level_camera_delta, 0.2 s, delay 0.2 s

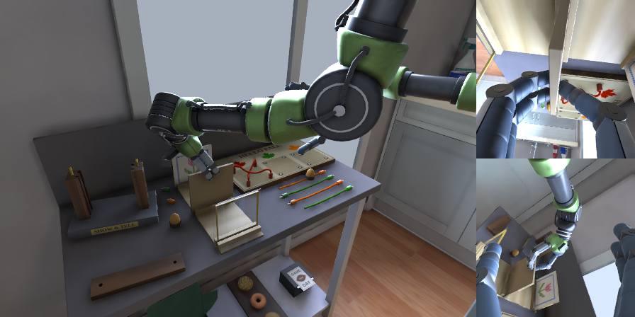R 141 220 596, -93 1 -36, -18 -88 44, 126, tips 0 -75 146, 12 74 147, -12 74 147. L -72 394 639, 47 86 17, -47 8 88, 2, tips 0 9 144, 12 -9 146, -12 -10 146. Base. Camera 518, 0 48 88, 100 -1 0

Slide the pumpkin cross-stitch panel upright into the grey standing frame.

R500500500500500500500i500500500m500500500 L480453507499520514498t500470480i500525487m500525487 B500500500
